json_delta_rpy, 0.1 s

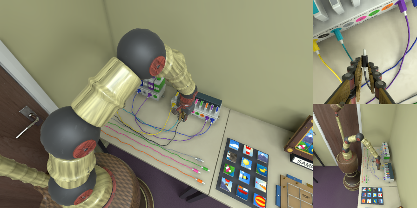R 583 -200 903, 8 -4 -100, -37 -93 1, 13. Base. Camera 60 -253 1708, 54 25 -80, 44 -90 2

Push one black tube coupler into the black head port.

{"arm": {"position": {"x": 8.4, "y": 12.4, "z": -0.5}, "rotation": {"roll": -0.1, "pitch": 0.1, "yaw": 4.3}, "grip": 0.00}}
